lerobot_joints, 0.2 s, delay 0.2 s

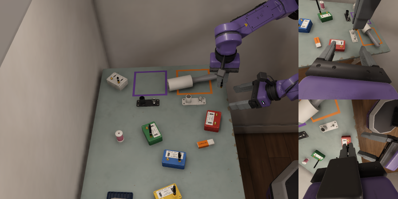R joints 124 18 65 67 88 111 -82, 577 -105 969, 0 0 -100, -100 3 0, 8. L joints 152 -7 47 113 -105 -45 -44, 524 -77 919, 83 -22 -52, -26 -97 0, 74. Torso joints 588. Base. Camera 703 692 1815, 12 -64 -76, -99 -8 -8
{"right_j1.pos": 124.0, "right_j2.pos": 18.2, "right_j3.pos": 64.7, "right_j4.pos": 67.1, "right_j5.pos": 88.2, "right_j6.pos": 111.3, "right_j7.pos": -82.5, "right_grip.pos": 8, "left_j1.pos": 152.1, "left_j2.pos": -7.4, "left_j3.pos": 47.1, "left_j4.pos": 112.8, "left_j5.pos": -105.1, "left_j6.pos": -45.2, "left_j7.pos": -43.6, "left_grip.pos": 79, "t1.pos": 588.4, "forward.pos": 0.0, "left.pos": 0.0, "turn_left.pos": 0.0}

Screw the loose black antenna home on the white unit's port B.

{"right_j1.pos": 125.3, "right_j2.pos": 23.6, "right_j3.pos": 63.7, "right_j4.pos": 72.2, "right_j5.pos": 87.1, "right_j6.pos": 111.0, "right_j7.pos": -54.6, "right_grip.pos": 1, "left_j1.pos": 149.9, "left_j2.pos": -7.9, "left_j3.pos": 50.6, "left_j4.pos": 110.9, "left_j5.pos": -104.7, "left_j6.pos": -45.9, "left_j7.pos": -46.4, "left_grip.pos": 79, "t1.pos": 588.5, "forward.pos": 0.0, "left.pos": 0.0, "turn_left.pos": 0.0}
